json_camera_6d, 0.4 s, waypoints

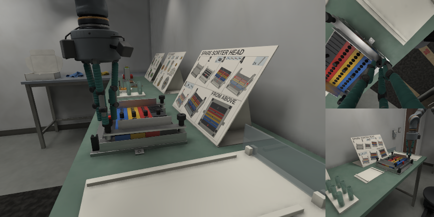R -143 20 439, 3 95 30, 15 29 -94, 23. Base. Camera 248, -2 -95 -30
{"arm": {"position": [-0.143, 0.020, 0.439], "rotation": [0.989, -0.070, 0.133, 0.148, 0.295, -0.944], "gripper": 0.023}, "base": [0.000, 0.000, 0.000]}

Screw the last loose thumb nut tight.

{"arm": {"position": [-0.143, 0.021, 0.439], "rotation": [0.709, 0.196, -0.677, -0.705, 0.234, -0.670], "gripper": 0.014}, "base": [0.000, 0.000, 0.000]}
